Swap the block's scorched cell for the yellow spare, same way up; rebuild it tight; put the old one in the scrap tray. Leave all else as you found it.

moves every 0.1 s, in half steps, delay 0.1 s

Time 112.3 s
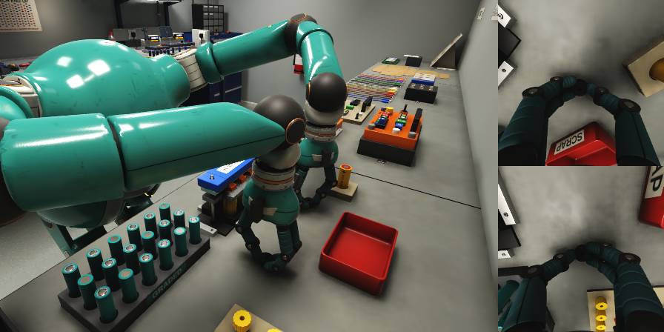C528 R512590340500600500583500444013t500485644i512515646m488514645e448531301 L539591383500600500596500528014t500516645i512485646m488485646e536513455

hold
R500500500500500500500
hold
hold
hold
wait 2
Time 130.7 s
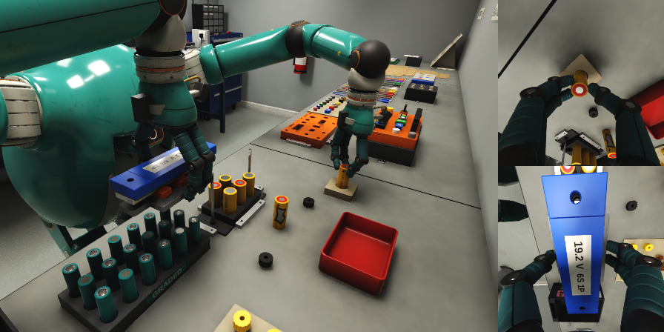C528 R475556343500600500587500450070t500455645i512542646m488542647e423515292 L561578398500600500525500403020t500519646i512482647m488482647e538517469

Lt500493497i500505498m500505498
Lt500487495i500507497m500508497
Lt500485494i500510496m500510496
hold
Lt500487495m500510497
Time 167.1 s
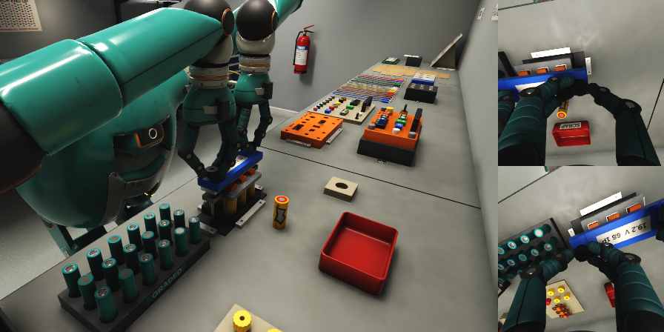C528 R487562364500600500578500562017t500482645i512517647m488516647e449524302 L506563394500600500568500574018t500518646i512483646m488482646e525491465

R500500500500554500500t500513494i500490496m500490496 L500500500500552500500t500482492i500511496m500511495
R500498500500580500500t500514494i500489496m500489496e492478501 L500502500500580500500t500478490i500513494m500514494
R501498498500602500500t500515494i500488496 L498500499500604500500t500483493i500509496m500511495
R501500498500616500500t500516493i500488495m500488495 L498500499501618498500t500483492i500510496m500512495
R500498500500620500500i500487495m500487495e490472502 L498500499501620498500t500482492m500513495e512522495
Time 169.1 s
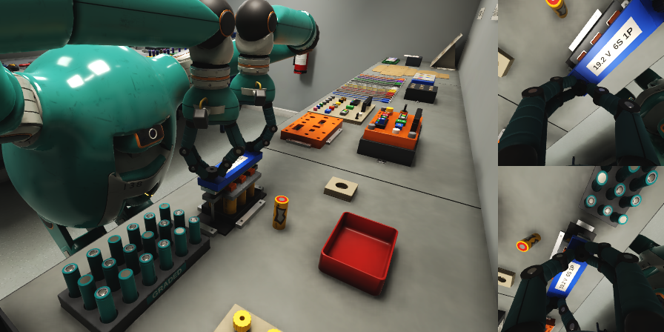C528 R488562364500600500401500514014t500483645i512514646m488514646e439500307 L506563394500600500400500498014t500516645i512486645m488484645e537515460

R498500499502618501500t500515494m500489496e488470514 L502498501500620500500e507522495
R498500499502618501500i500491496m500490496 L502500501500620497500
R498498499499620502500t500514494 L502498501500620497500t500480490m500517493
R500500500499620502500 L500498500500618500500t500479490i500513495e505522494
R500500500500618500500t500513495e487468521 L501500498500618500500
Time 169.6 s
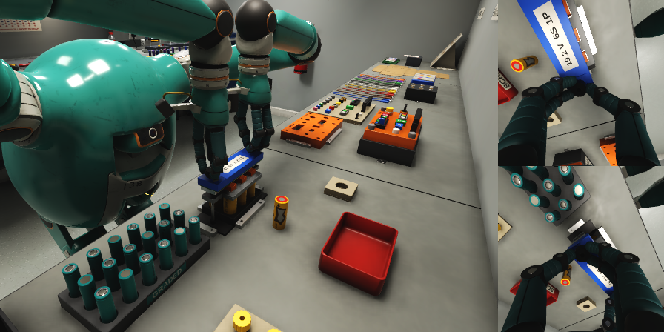C528 R487562364500600500470500595014t500484645i512514646m488515647e436493310 L506563394501600500455501589013t500515644i512486645m488484646e539521458

R500498500500584500500t500514494 L498498499500584500500
R500498500500536500500 L498498499500536500500
hold
hold
R502498501500498500500t500513494 L498498499500498500500t500481492i500511496m500516494
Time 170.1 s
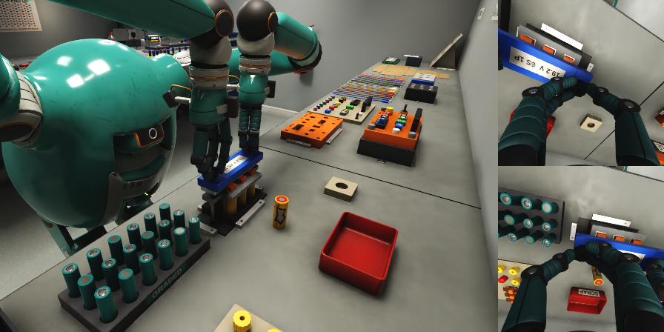C528 R487562364500600500530500595014t500484645i512515646m488515646e434488314 L506563394500600500514500599013t500515644i512486645m488484646e540525458

R502498501500494500500t500506498i500496499m500496499 L500498497500494500500t500491497i500505498m500507498
R500498500500484500500t500499500i500501500m500501500 L500498497500484500500t500501500i500499500m500499500
R500498500501468498500t500498500i500502500m500502500 L498498499500468500500t500501500i500498500m500498500
R500500500500432500500t500498500i500503500m500503500e511532478 L500498500500432500500t500502499i500497500m500497500
R500500500500400500500t500497500i500504500m500504500 L500500500500400500500t500503499i500496500m500496500
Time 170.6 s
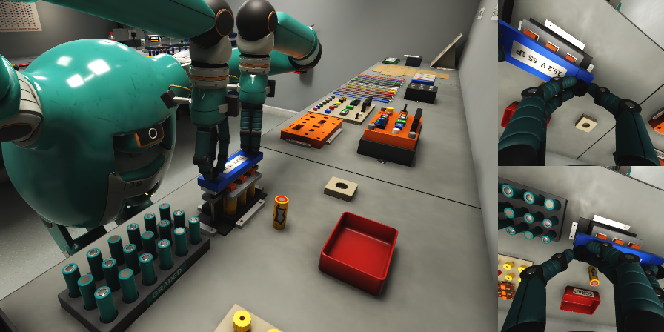C528 R487562364500600500517500599018t500481645i512516647m488516647e434489313 L506563394500600500501500600017t500517645i512485646m488482646e540524457

R500500500500386500500t500495500i500506500m500507500 L501500498499384502500t500506500i500494500m500495500e494474510
R502500501498382499500i500505500 L500500500499382502500i500494500m500497500
R502500501500380500500m500504500 L499498502500380500500i500496501
R500500500500382500500i500502500m500501500 L500500500502380501500e494474510
R500500500500382500500 L501500498499382502500i500499501
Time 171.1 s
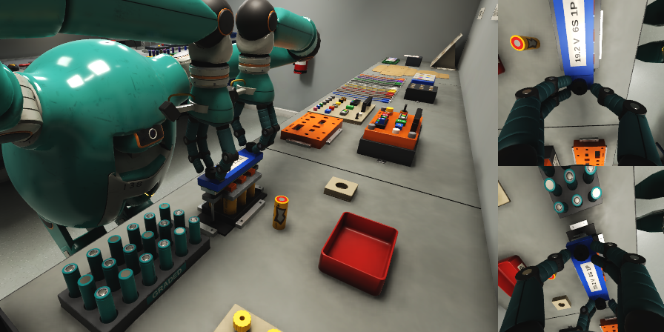C528 R488562364500600500424500565030t500476645i512522647m488523647e438499307 L506563394500600500414500552028t500523645i512478646m488477646e538518459

R499500502498382499500e509522492 L500500500499382502500
R499500502500380500500 L500500500500380500500
R500500500500380500500 L500498500500380500500e490474505
R500500500501384498500 L500498497500384500500
R500500500501386498500e505514497 L501500498499386502500
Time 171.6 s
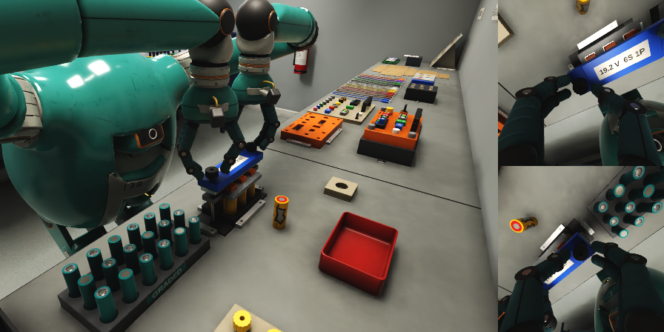C528 R488562364500600500408500460030t500476645i512523647m488523647e441506305 L506563394500600500416500446029t500523645i512477647m488477646e536511461

R500502500498384499500 L500502500499384502500
R499500502498382499500e508516497 L502500501500382500500e489474507
R499500502500380500500 L502500501500380500500
R500500500500380500500 L500500500499380502500
R500502500500382500500e508524497 L500500500499380502500e488476505
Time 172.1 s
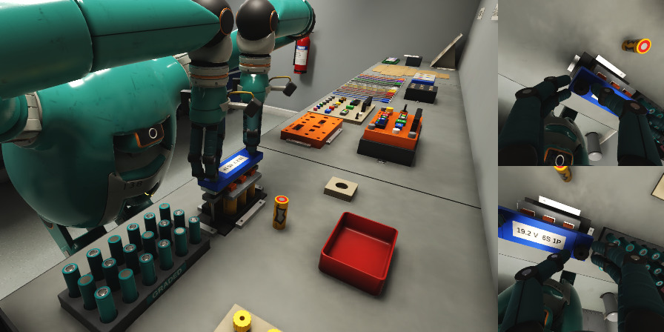C528 R487562364500600500494500400030t500476645i512523647m488523647e443511304 L506563394500600500510500400029t500523645i512477647m488477646e534505463

R500500500500382500500 L500500500500380500500
R498500499500380500500 L500500500500380500500e485472503
R498500499500380500500 L500500500499382502500
R500502500500380500500e510524498 L502500501499382502500
R500502500500382500500 L502500501502382501500
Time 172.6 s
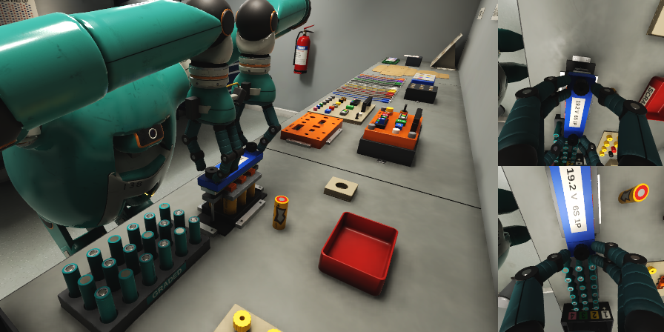C528 R487562364500600500587500451030t500476645i512523647m488523647e446519303 L506563394500600499594500466029t500523645i512477647m488477646e530499464

R500500500501382498500 L500500500500380500500e483472501
R500500497501384498500 L500500500500384500500
R500500500498404499500 L499500502499406502500
R500502500498432499500e506510502 L500502500499432502500
R500500500500462500500 L502500501500462500500
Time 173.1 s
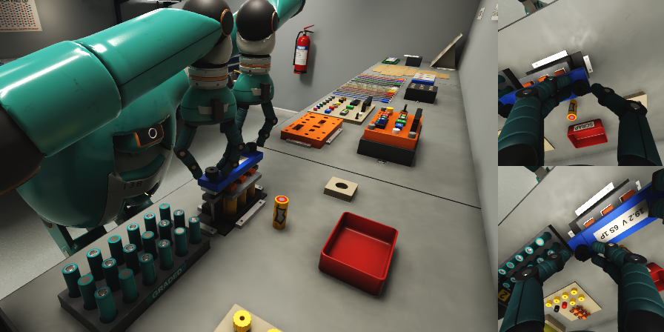C528 R487562364500600500586500551030t500476645i512523647m488523647e449525302 L506563394500600500577500564029t500523645i512477647m488477646e526493465

hold
R500500500 L500500500500498500500
hold
Rt500503500i500497500m500497500 Lt500498501i500504500m500502501
Rt500505500i500495500m500495500 Lt500496501i500505500m500504501
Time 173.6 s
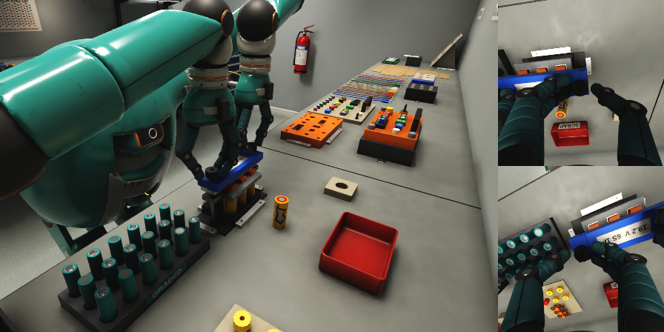C528 R487562364500600500576500564030t500476645i512523647m488523647e449526302 L506563394500600500565500576029t500523645i512477647m488477646e526492465

R500500500500502500500i500495500m500495500 L500500500500502500500t500496500i500506500m500504500
Rt500505500i500495500m500495500 Lt500494500i500506500m500506500
R500500500500504500500t500505500i500495500m500495500 L500500500500504500500t500496499i500503499m500503499
R500500500500508500500t500508497i500494498m500494498 L500500500500508500500t500486494i500510496m500511496
R500500500500514500500t500518492i500486495m500486495 L500500500500516500500t500477489i500517493m500518493
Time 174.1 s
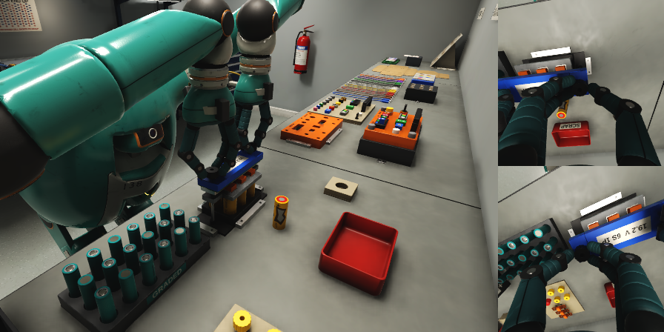C528 R487562364500600500578500562017t500482646i512516647m488517647e449526302 L506563394500600500567500574018t500518646i512484647m488482647e526492465

R500500500500536500500t500523488i500483492m500482492 L500500500500536500500t500477489i500517493m500518493
R500498500500560500500t500521490i500484494m500483493e489470501 L498498499500558500500t500476488i500517492m500519492e504508498
R500498500500586500500t500521490e480450502 L498498499500586500500t500477489i500517493
R500498500500606500500i500484494 L497498500501608498500t500478489i500516493m500517493
R502498501500616500500 L498498499501616498500
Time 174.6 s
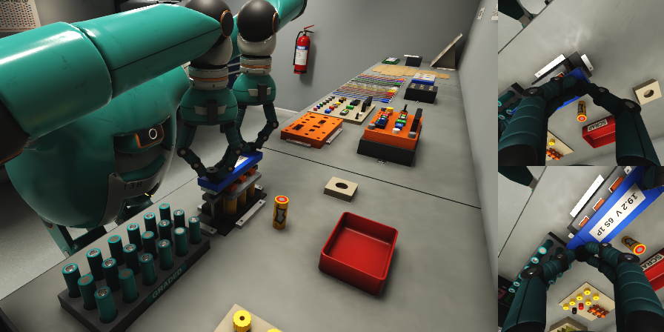C528 R487563364500600500599500513013t500484644i512514646m488515646e447520302 L506563394500600500596500529013t500516645i512486646m488485646e527494465

R502498501502620501500e489472504 L500498500500620500500e514522496
R500498500502620501500 L500498500500620500500t500479490i500515494
R500498500500620500500 L500498500498620499500
R500498500499620502500e490474505 L500498500501620498500e513522498
R500498500499618502500t500520491i500485494m500485494 L499498502501618498500
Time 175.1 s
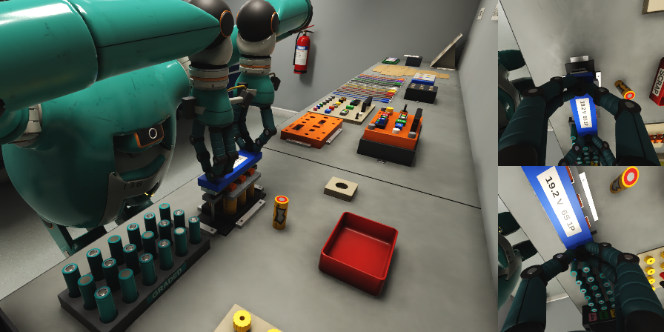C528 R487563364500600500555500417013t500484644i512514646m488515646e444513303 L506563394500600499568500427013t500516645i512486646m488485646e532501464

R498498499500616500500 L499498502501616498500m500516494
R498498499500616500500 L500498503500616500500e510520498
R498498499502616501500 L500498503500616500500
R498498499502618501500t500519492i500487495m500486495 L500498503500618497500
R500498497499620502500m500487495 L500498503500620497500t500480491i500513495m500514494e508520497
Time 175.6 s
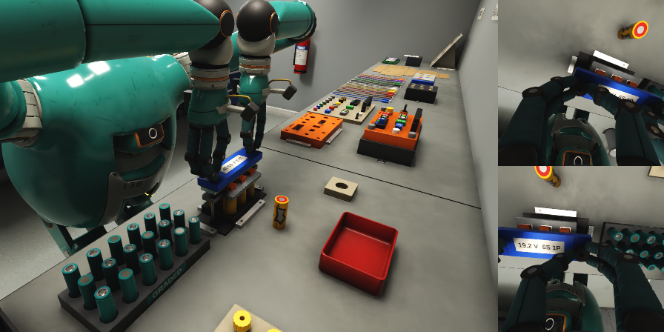C528 R488563364500600500452501412013t500483645i512514646m488514646e442507305 L506564394500600500466500406013t500516645i512486646m488485646e535507462

R500498497499620502500t500519492i500488495 L500498503501620498500
R498500499500620500500t500518492i500489495m500488495e488474508 L500498503501618498500t500481491
R498498499500620500500i500490496 L500498503500620500500i500513495
R498498499502618501500t500517493m500489496e488472511 L500498503500620500500e504520495
R498500499502620501500t500516493 L502500501501620498500
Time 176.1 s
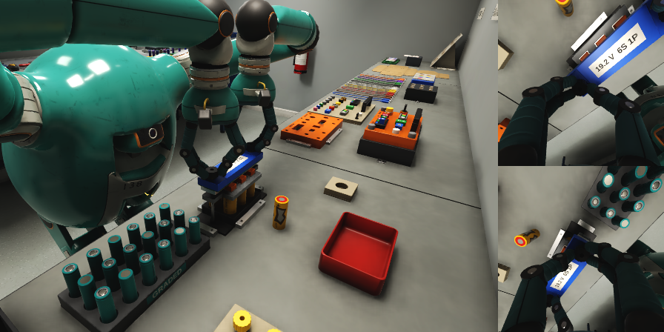C528 R488563364500600500400500506014t500483645i512514646m488515646e439501307 L506564394500600499401500490014t500516645i512486646m488485646e537514461

R497498497499618502500 L502498501501618498500
R498498499499618502500e489470517 L500498500500620500500i500512495m500513495e505520494
R498500499502618501500i500490496 L499500502500620500500
R498498499500620500500 L499498502500620500500
R500498500500620500500e489468519 L500498500501618498500e505522491
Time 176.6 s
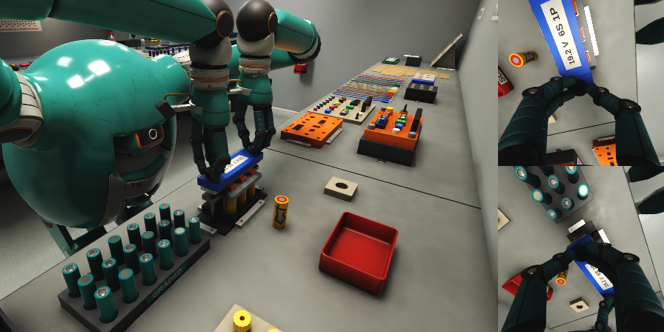C528 R487563364500600500462500592014t500484645i512514646m488515646e436493310 L506564394500600500448500585014t500516645i512485646m488484646e539520459

R500498500500616500500 L500498500498614499500
R499498502500580500500 L500498500500580500500
R499498502500532500500 L500498500500534500500
hold
L498498499500500500500
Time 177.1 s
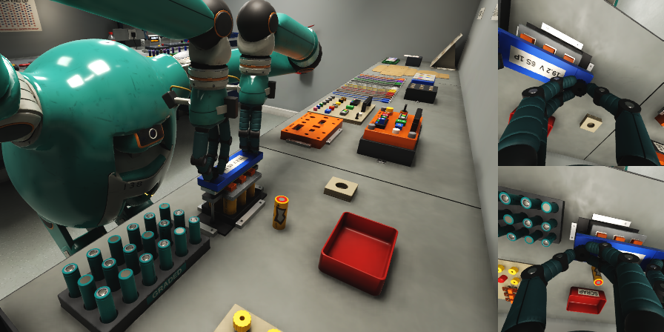C528 R487563364500600500529500596014t500484645i512514646m488515646e434488314 L506564394500600500514500599014t500516645i512486646m488484646e540525457

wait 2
Rt500510496i500494497m500493497 Lt500489496i500508497m500509497
R500498500500496500500t500502500i500499500m500499500 L498498499500496500500t500498500i500501500m500502500
R500498500500486500500t500499500i500501500m500501500 L500498500500484500500t500501500i500499500m500499500
R500498500500468500500t500498500i500502500m500502500e508518488 L500498500500468500500t500502500i500497500m500497500
R500500500500432500500t500497500i500503500m500504500 L500498500500432500500t500503499i500496499m500497499e496480507
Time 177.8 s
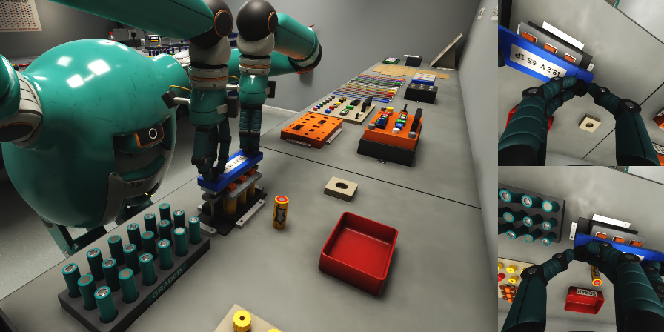C528 R487563364500600500524500597016t500482646i512516646m488516647e434488313 L506563394500600500509500600016t500518646i512485646m488483647e540525457

R501500498500400500500t500495500i500506500m500507500 L501500498500400500500t500505500i500494500m500495500
R502500501500386500500t500494500m500506500 L500500500500386500500t500505500i500494500
R502500501500382500500t500496500 L500500500499380502500i500496501e494476510
R500500500500380500500i500503500 L500500500499380502500
R500500500498380499500 L500500500499380502500m500499500e492474509
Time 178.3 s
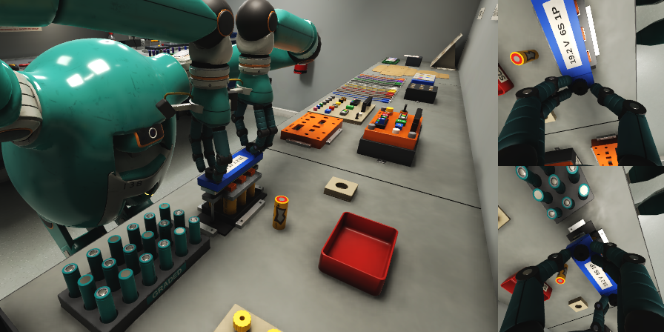C528 R488562364500600500441500580029t500476646i512522646m488523647e437496309 L506563394500600500428500570028t500523645i512478646m488478647e539519459

R502500501498380499500i500501500 L500498500499380502500i500499500
R500500500500382500500 L500500500502380501500
R500500500500382500500 L500500500502380501500e492476506
R500500500500382500500e509522492 L501498498500382500500
R499500502500380500500 L500498500500380500500
